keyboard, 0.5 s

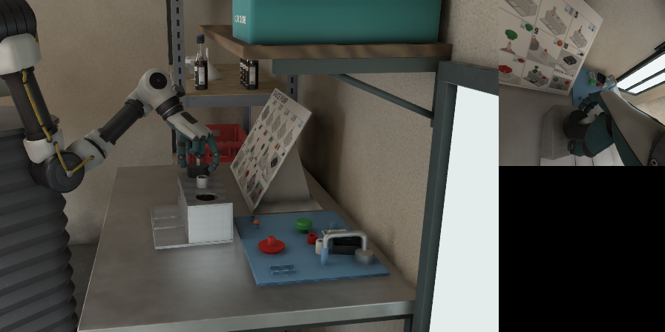R -130 384 1287, 0 100 0, 94 0 -33, 64, tips 15 7 125, 24 86 126, 6 86 125, -10 40 64, -22 40 57. Base. Camera 517, 0 29 96, 100 0 0

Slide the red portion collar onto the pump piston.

> d46 r24 s46 q12 x15 thumb 0 10 0 index -1 -8 0 middle 0 -9 0 ring 0 0 2 little 0 -1 1
